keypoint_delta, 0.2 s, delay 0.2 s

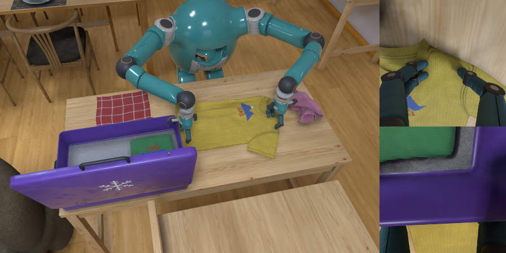R -6 1079 794, 0 100 2, -21 -2 98, 53, tips 0 -36 146, 12 34 146, -12 34 146. L 407 1076 876, -1 100 0, 21 0 -98, 53, tips 0 35 145, 12 -34 147, -12 -34 146. Base. Camera 1097, 1 79 61, 100 -1 0

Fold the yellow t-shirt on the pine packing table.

R500504501501501495499501504t500500500i500501500m500500500 L500506500501501496499501505t500500500i500500500m500500500 B500500500
